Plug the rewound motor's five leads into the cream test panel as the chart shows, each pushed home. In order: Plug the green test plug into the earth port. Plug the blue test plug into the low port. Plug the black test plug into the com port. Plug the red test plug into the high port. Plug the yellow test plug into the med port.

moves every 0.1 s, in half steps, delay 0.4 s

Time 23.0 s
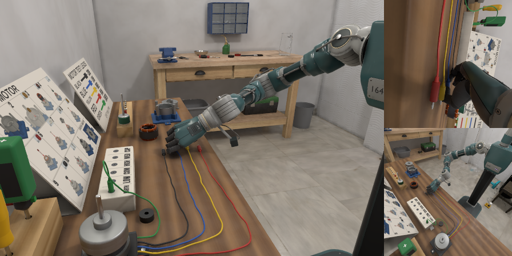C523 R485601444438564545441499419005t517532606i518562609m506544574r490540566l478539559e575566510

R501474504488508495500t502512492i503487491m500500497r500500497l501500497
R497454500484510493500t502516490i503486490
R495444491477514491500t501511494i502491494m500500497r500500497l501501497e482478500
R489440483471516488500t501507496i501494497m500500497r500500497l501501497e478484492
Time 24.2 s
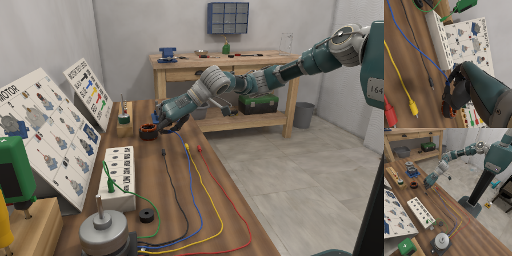C523 R481584437459587527425484436001t518534606i519557607m507544567r490540560l479540553e567563505

R467480439471518488500
R467484436471518488500
R468490433470516489500r500501499
R467494436470516489500
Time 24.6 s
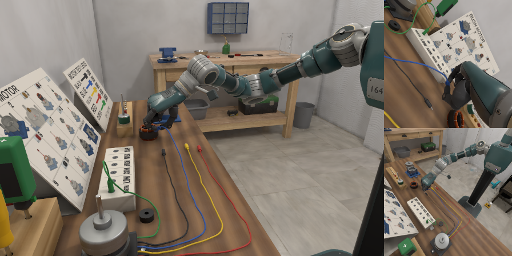C523 R474577425470595511416479450001t518534606i519557607m507544564r490541558l479541552e559565492

R469496438470516489500t501508496i502493496r500501499
R471500438470516489500t501510495i502491495r500501499
R473506439470516486500t501512493i502489493
R474508444470518486500t502514492i502488492
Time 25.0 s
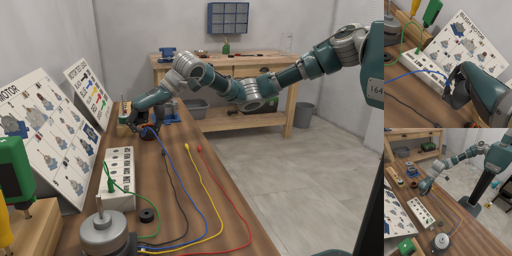C523 R467574411481598492408479466001t518534606i519557607m507545563r490542557l478542551e553566477

R478512448470518489500t502516491i502486491
R479514453470516489500t502518489i503484490
R481518459470516489500t502516490i503486491
R486520465470518489500t502513492i502488493
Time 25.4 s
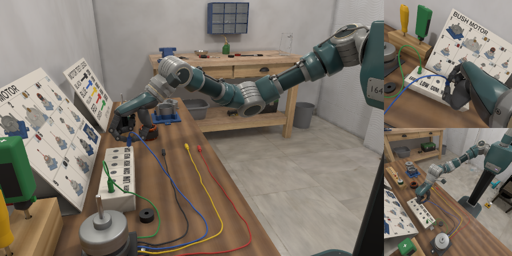C523 R460574397489595472403483481001t518535606i519557607m507545563r490543556l478542551e549566463

R492524472474516491500t502512493i501489493
R496520480478512492500t501508495i501493496m500501499r500501499
R498516488484510493500t501507496i501494497
R502512493488508495500
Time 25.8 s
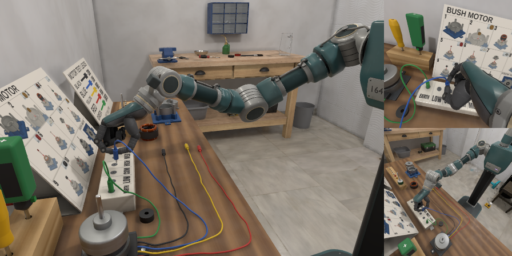C523 R455577386494587452400491497001t517535606i520557607m507545563r490543556l478542551e549566453

R502506496m500500501
Rt501510495i502491496
R503496500500500500500
hold
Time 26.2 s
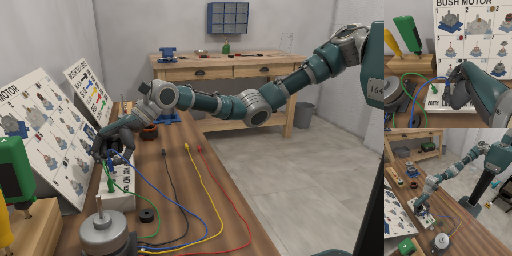C523 R453582381494578438400499507002t518535606i518557607m507546562r490543555l478542551e551569449

hold
R503500500500500503500
R504504499498500507500
R506508500496500511500
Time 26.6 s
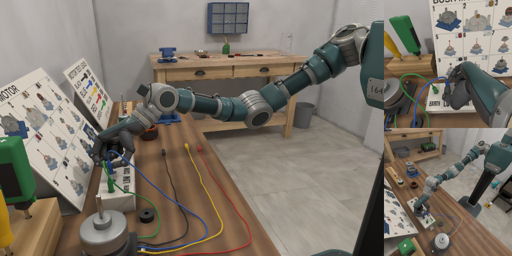C523 R453583380494577436400500509002t517535606i519557608m506546563r490544555l478542551e551570449

R506510500496500508500
R504508499498500504500
R504506499
R504504499
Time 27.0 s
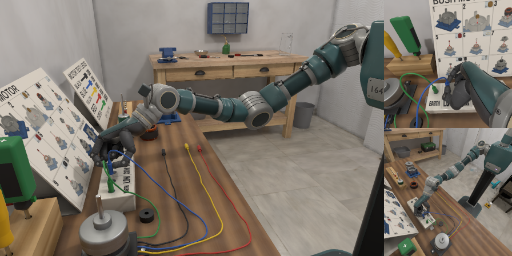C523 R453583380493576435400498509001t517535606i520557608m506546563r490544555l478542551e552571449

R504502499
R503502497
R503502497
R503504497
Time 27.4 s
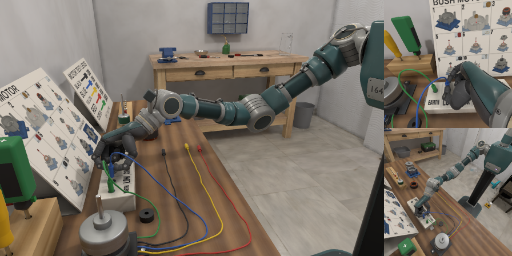C523 R454585380490575434401494509001t517535606i520557608m506546563r490544555l478542551e554573450

hold
R504506499t502512494i501490494r500500501
Rt503514493i502488493
R504508499t503516491i502486491
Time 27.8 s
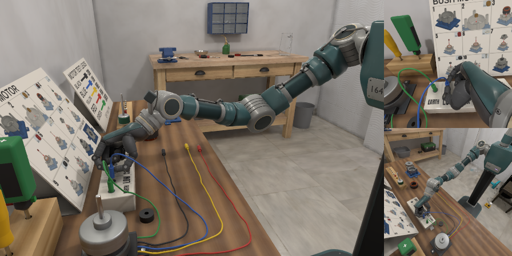C523 R454585380490575434401494509001t517535606i520557608m506546563r490544555l478542551e554573450

Rt503518490i504485491
R504508499t503519488i504483489
Rt503520487i504482488
R504508499
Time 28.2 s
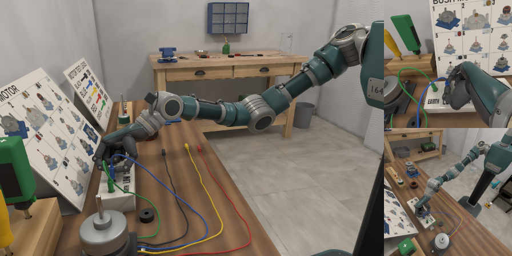C523 R454586380489574434401494509001t518535606i518557608m506546563r490544556l478542551e554574450

hold
hold
R503510497
R503512497
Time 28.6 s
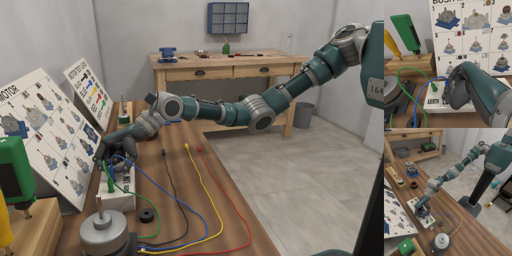C523 R454586381489574434401494509001t519535606i519557608m506546563r490544556l478542551e554574450

R504512499
R504518499
R506524498
R506526498
R506526498t500519488
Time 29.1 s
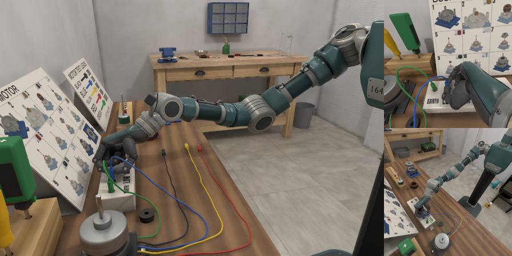C523 R454587380489574434401494509001t519535606i519557608m506546563r490544556l478542551e554574450

R505526496
hold
hold
hold
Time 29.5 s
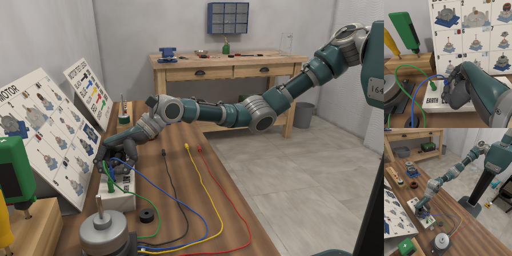C523 R454588381489574434401493509001t521535606i519557608m506546563r490544556l478542551e555574450

R507520496
hold
hold
R506524495t499518490
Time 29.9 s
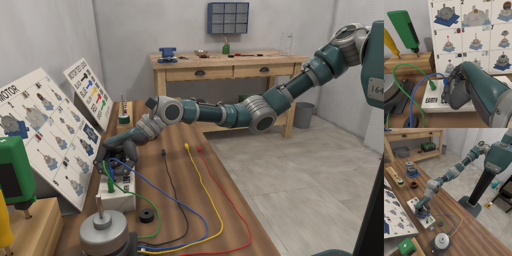C523 R453589381489574434401493509001t520536605i519557608m506546563r490544556l478542551e555574450

R506526495
R507528496
R506528495
hold
hold
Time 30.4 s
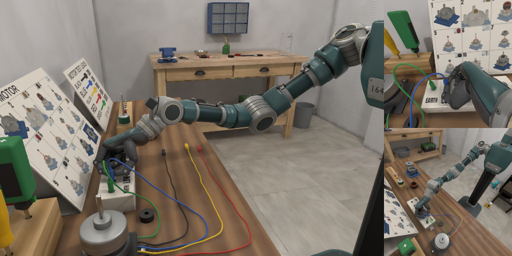C523 R453589381489574434401493509001t520536605i519557608m506546563r490544556l478542551e555575450

R505510496t501514493i503486491
R504500499t500505498i501495498e495496507
R504498499t500499500i500501500
R505498496503500500500t500498500
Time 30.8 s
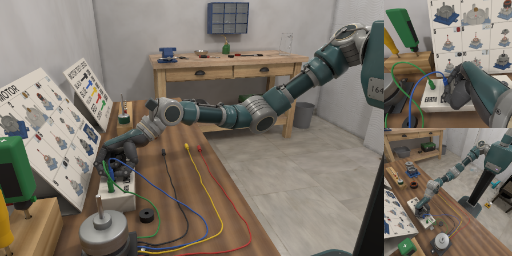C523 R453590381489574434401493509000t518536605i519557608m506546563r490544556l478542551e555575450

R505490493516500497500t500497501i500503500
R503478495529500494500t500497500
R502472496536500493500t500496501i499506500m500499502r500499501l500499501
R503476497536500493500m500499505r500500503
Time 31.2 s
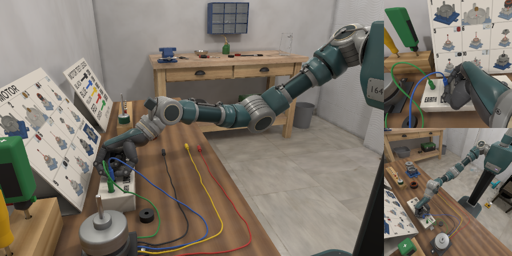C523 R453590381490575434401494509001t518535605i519557608m506546563r490544556l478542551e554574451

R503478497536502493500m500500506r500499504l500498505
R502482499537502495500i500501500m500500506r500496505
R502484496539500493500t499500500m500500505r500498506
R502488496536500493500m500499505l501499503
